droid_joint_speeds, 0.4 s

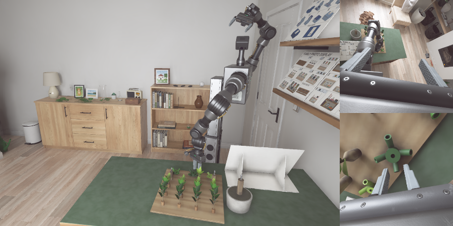R joints -23 79 -100 97 34 -16 23, -97 -563 849, 0 0 -100, -85 53 0, 33. L joints 154 -6 -38 77 -58 44 159, 30 -175 1772, -32 -74 -59, -93 13 35, 110. Torso joints 931. Base. Camera 248 -1785 1627, -39 87 -29, 91 41 1

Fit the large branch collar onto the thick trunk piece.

[0.03, -0.09, 0.03, -0.13, -0.07, 0.02, 0.04, 0.70, 0.00, 0.00, 0.00, 0.00, 0.00, 0.00, 0.00, 0.00, 0.000, 0.000, 0.000, 0.000]
